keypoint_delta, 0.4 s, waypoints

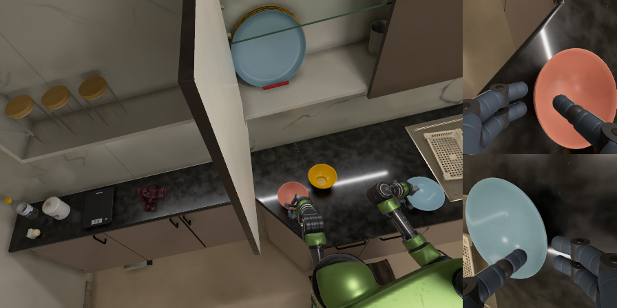R 543 1376 585, 44 89 14, -85 46 -25, 26, tips 0 -22 145, 12 21 147, -12 21 147. L 44 1371 566, -35 86 36, 22 -30 93, 26, tips 0 22 146, 12 -21 147, -12 -21 147. Base. Camera 1474, -15 83 54, 98 18 0

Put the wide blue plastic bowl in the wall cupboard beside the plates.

R512545503505498501498502499t500500500i500501500m500500500 L500500500500500500500500500i500500500m500500500 B500500500
